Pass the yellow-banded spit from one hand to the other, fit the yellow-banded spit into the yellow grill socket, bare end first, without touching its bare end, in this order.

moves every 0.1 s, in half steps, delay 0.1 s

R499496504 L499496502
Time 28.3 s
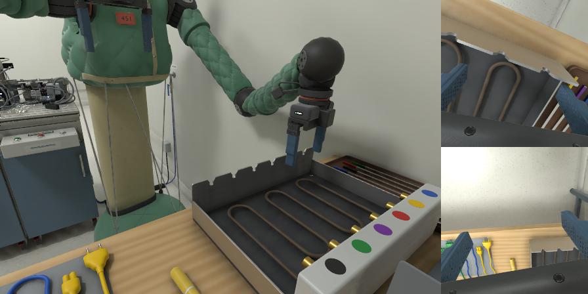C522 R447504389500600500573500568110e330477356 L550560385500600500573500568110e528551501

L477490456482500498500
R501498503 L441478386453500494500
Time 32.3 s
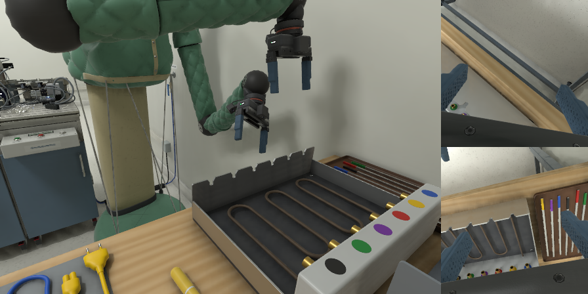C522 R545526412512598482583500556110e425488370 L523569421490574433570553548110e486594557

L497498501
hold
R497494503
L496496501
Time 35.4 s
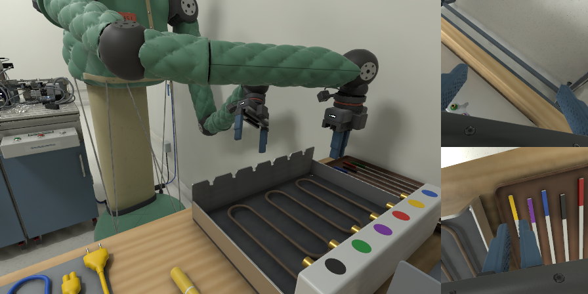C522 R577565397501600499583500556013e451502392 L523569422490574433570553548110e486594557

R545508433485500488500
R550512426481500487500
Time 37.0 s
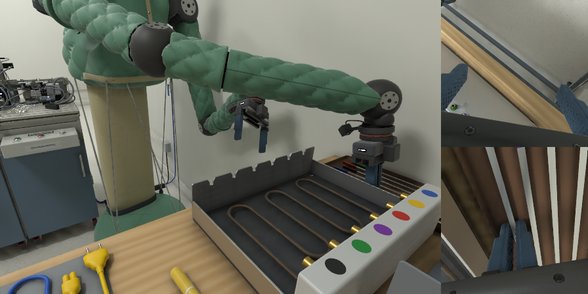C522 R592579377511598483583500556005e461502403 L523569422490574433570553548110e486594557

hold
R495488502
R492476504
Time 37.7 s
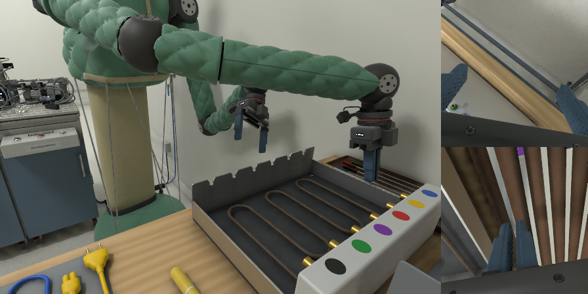C522 R589569380512598483583500556006e457499397 L523569422490574433570553548110e486594557

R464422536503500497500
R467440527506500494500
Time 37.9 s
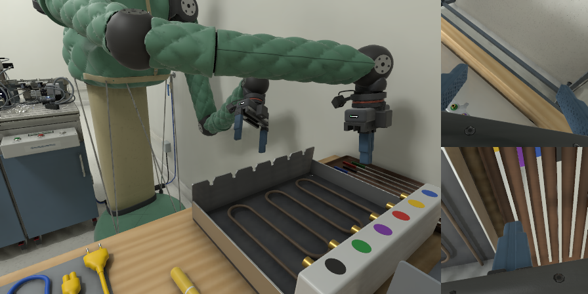C522 R586559384512598483583499556000e453497392 L523569422490574433570553548110e486594557

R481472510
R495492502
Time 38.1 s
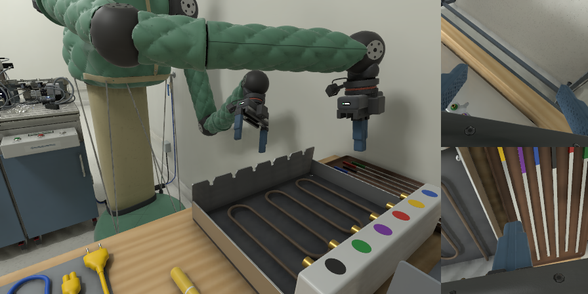C522 R583554386515598485583496556000e448495387 L523569422490574433570553548110e486594557

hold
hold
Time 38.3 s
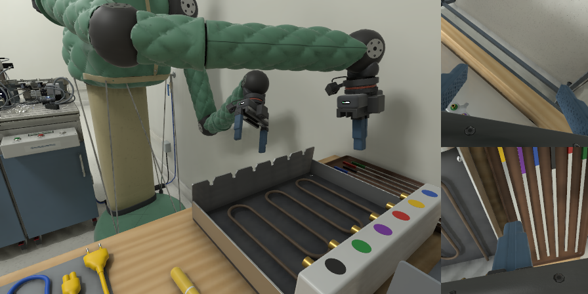C522 R583554386515598485583496556000e448495387 L523569422490574433570553548110e486594557

R496498501500500500513
R500510494
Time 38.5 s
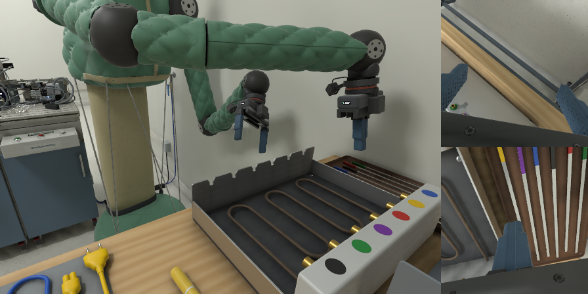C522 R583555386514598485583496556000e448495387 L523569422490574433570553548110e486594557

R507528487501500503500
R515550482504498506500
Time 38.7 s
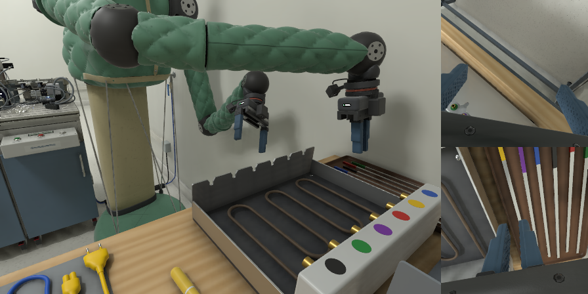C522 R584558385514598486583497556013e450496389 L523569422490574433570553548110e486594557

R521564478506498508500
R519570475504500508500
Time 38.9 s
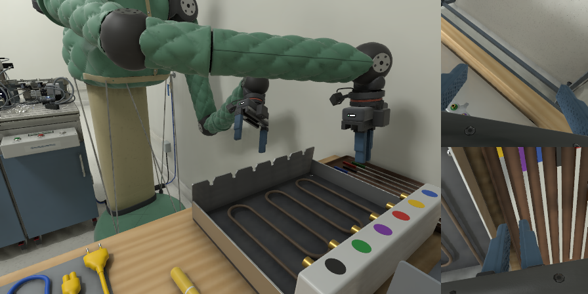C522 R586563383511599488582497557013e452497391 L523569422490574433570553548110e486594557

R516562478502500505500
R510548484501500503500
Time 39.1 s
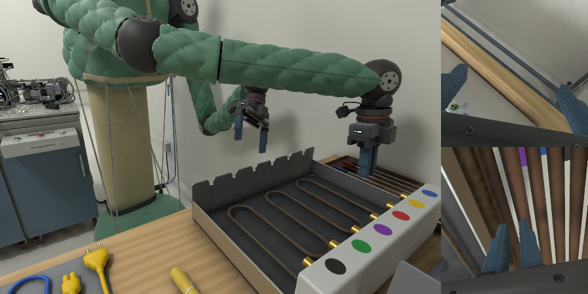C522 R588571380508599489582499557013e457499397 L523569422490574433570553548110e486594557

R503534492
R497520497500500500500
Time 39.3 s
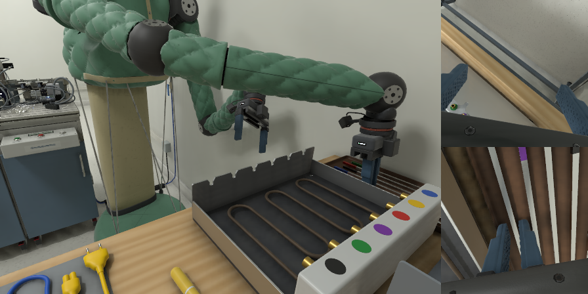C522 R590576379507599490582500557013e460501401 L523569422490574433570553548110e486594557

R494512498
R496504501
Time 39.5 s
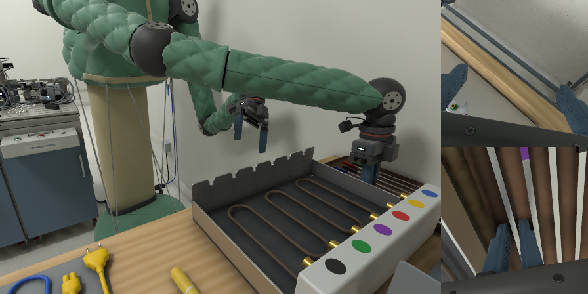C522 R590579378507599490582500557013e461502403 L523569422490574433570553548110e486594557

hold
R497498503500500500487
hold
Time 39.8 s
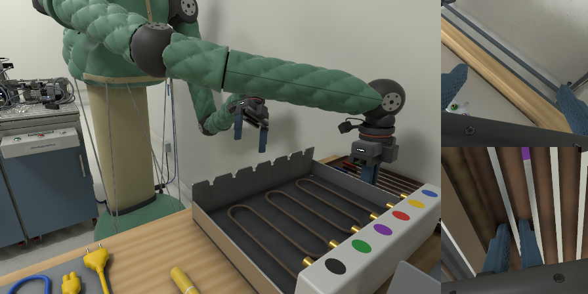C522 R590579378507599490582500557013e462502403 L523569422490574433570553548110e486594557

hold
hold
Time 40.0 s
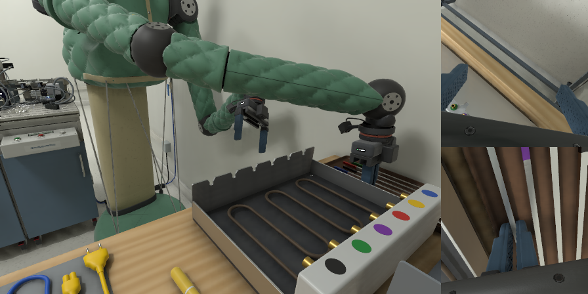C522 R590579379507599490582500557005e462502403 L523569422490574433570553548110e486594557

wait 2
R497490503
R494480504
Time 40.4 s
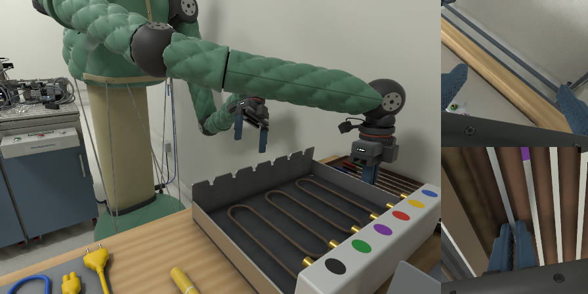C522 R590579379507599490582500557005e462502403 L523569422490574433570553548110e486594557

R490456511
R483434519
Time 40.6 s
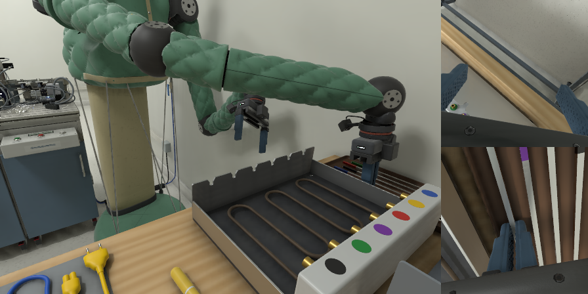C522 R589577379507599490582500557005e461501403 L523569421490574433570553548110e486594557

R475418529
R470412536e476482472
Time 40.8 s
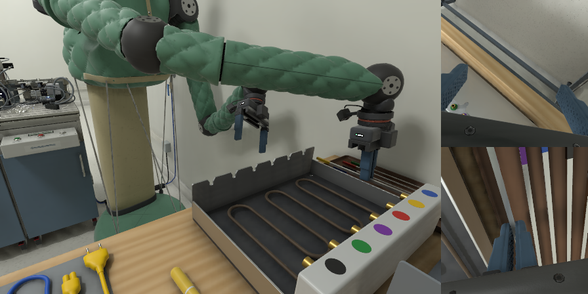C522 R587567383507599490582500557005e456498395 L523569422490574433570553548110e486594557

R467418533503500497500
R464436523507500492500
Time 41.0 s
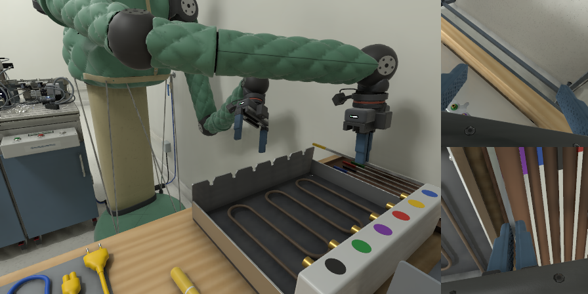C522 R584558386508599490582499557005e452496391 L523569422490574433570553548110e486594557

R457458508512500483500
R451476495519500477500
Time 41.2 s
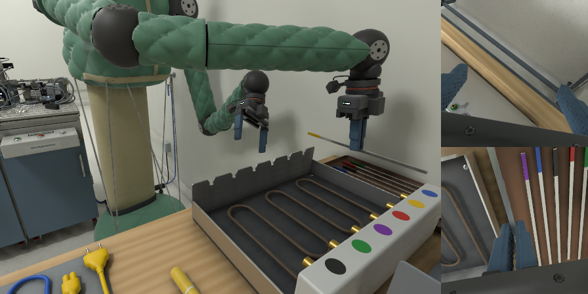C522 R580553388514599494582492557005e445496385 L523569422490574433570553548110e486594557

R445486487521500471500
R446490485522500469500
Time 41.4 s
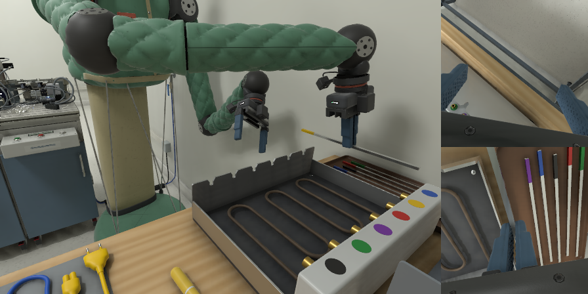C522 R575552387521598499581483556005e440498381 L523569422490574433570553548110e486594557

R446492485522500469500
R448490484522500469500 L498496499500500500460
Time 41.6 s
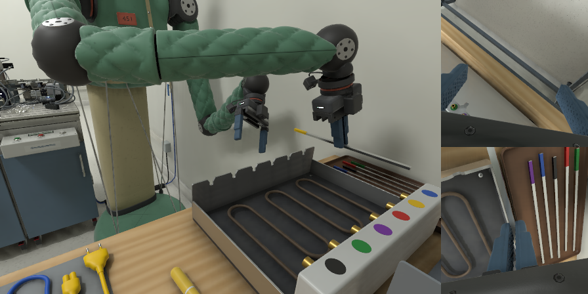C522 R570552385532594506578470554005e428503375 L523569421490574433570553548110e486594557

R447490483522500469500 L499486496500500500460
R447490483522500469500 L500472487500500500460
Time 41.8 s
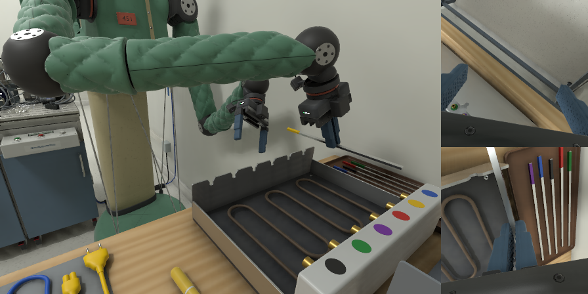C522 R564551383543589513574457551005e417508371 L523568421490574433570553548106e486594557

R448490484521500471500 L502452477500500500460
R447490483521500471500e420560499 L502436471500500500471
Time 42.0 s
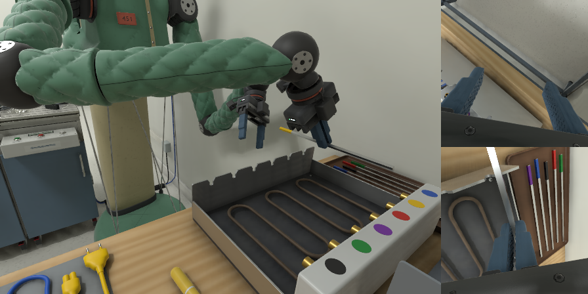C522 R559550381552583520569445547005e406513369 L523565419490574433570553548070e488594555

R448488486522500469500 L504426465
R448488486522500469500 L503424463
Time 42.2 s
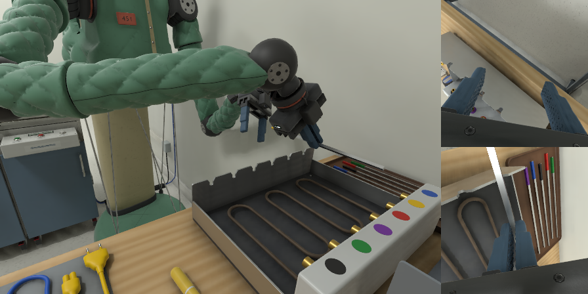C522 R552549379563573528561432541005e391522368 L524556415490574433570553548070e492591545

R450488486521500471500 L503420463499502497500
R455488488518500474500 L503428467
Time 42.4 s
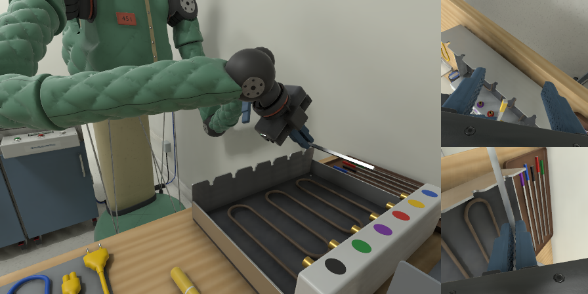C522 R546548377570563533553423536005e382527369 L524547410490574433570553548062e496588538

R465492490514500479500 L504444476
R477492494509500486500 L503464486
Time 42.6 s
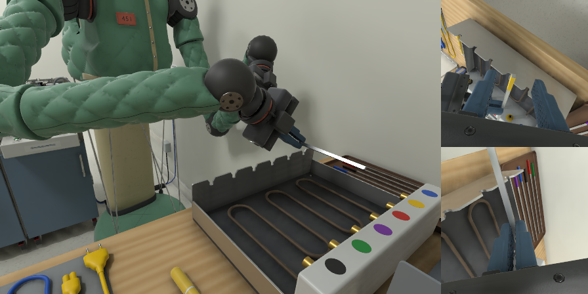C522 R542547375575555536546417531005e376531370 L524541407490574433571553547045e499585532

R489494500 L501482496
R497496503501500498500
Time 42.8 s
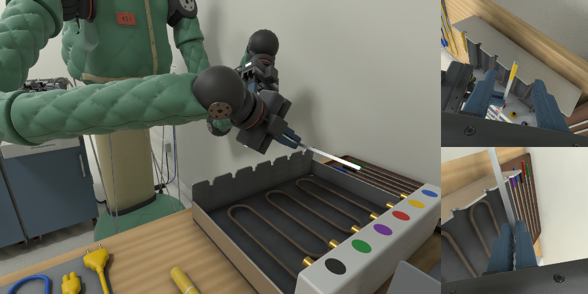C522 R540547375577553537544415530005e374532370 L524539406490574433571553547045e500584530

hold
hold
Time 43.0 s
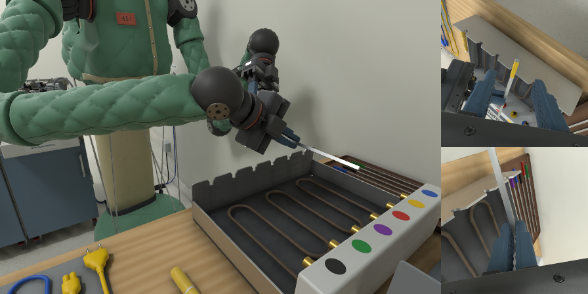C522 R540547375577552537544415530005e373533370 L524539406490574433571553547045e500584530

L499496502
hold
hold
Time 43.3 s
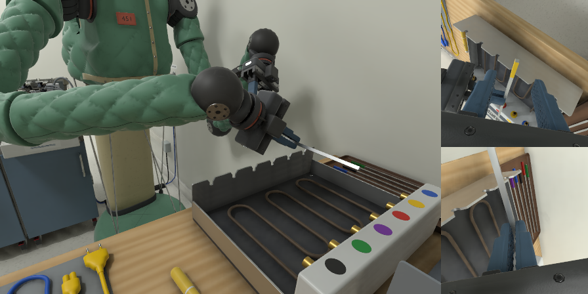C522 R540547375577552537544415530005e373533370 L524539406490573433571553547045e500584530

R504496506 L503496503
R504496508
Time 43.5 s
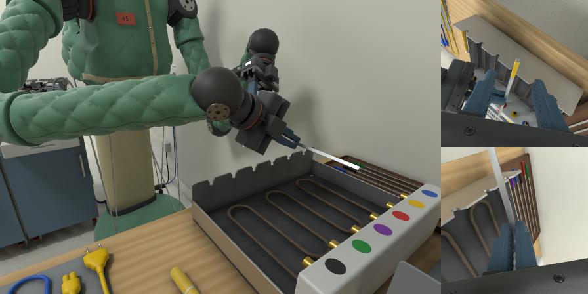C522 R540547375577552537544415530005e373533370 L524539406490573433571553547045e500584530

hold
hold
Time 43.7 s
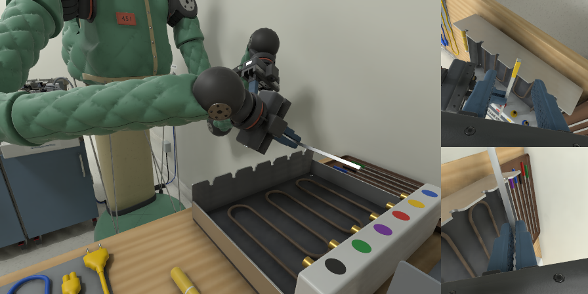C522 R541547375577553537544415530005e374533370 L525539406490573433571553547045e500584530

hold
L498506495500500500477
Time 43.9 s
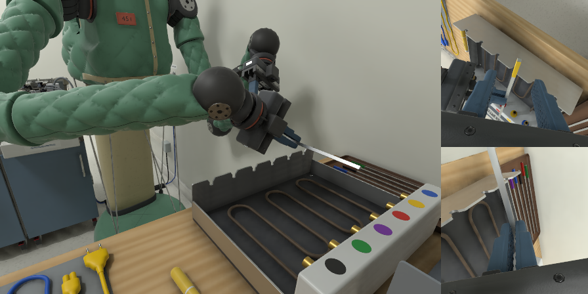C522 R541547375577552537544415530005e374533370 L525539406490573433571553547045e500584530

L498518487
L497530478
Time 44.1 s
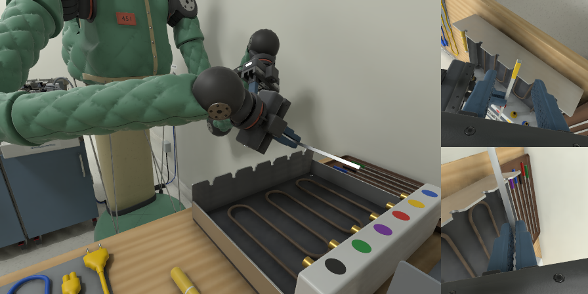C522 R541547375577552537544415530005e374533370 L524541404490574433571553547045e499584530

L495536473
L494534475e483504490
